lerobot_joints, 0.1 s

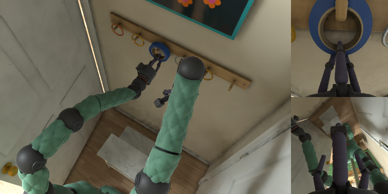R joints -22 41 -9 40 -21 115 14, 563 -128 1433, 0 0 -100, 0 -100 0, 102. L joints -6 30 50 44 11 -35 1, 865 123 1218, 100 0 0, 0 -86 50, 23. Torso joints 295. Camera 165 -216 2233, 40 24 -88, 54 -84 2
{"right_j1.pos": -21.9, "right_j2.pos": 40.8, "right_j3.pos": -9.4, "right_j4.pos": 40.1, "right_j5.pos": -20.6, "right_j6.pos": 114.7, "right_j7.pos": 14.2, "right_grip.pos": 100, "left_j1.pos": -5.9, "left_j2.pos": 29.6, "left_j3.pos": 50.5, "left_j4.pos": 44.3, "left_j5.pos": 10.6, "left_j6.pos": -35.3, "left_j7.pos": 1.4, "left_grip.pos": 22, "t1.pos": 295.4}

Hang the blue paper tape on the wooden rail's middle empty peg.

{"right_j1.pos": -21.9, "right_j2.pos": 40.9, "right_j3.pos": -9.4, "right_j4.pos": 40.0, "right_j5.pos": -20.6, "right_j6.pos": 114.7, "right_j7.pos": 14.2, "right_grip.pos": 100, "left_j1.pos": -5.9, "left_j2.pos": 29.6, "left_j3.pos": 50.5, "left_j4.pos": 44.4, "left_j5.pos": 10.6, "left_j6.pos": -35.4, "left_j7.pos": 1.4, "left_grip.pos": 59, "t1.pos": 295.4}
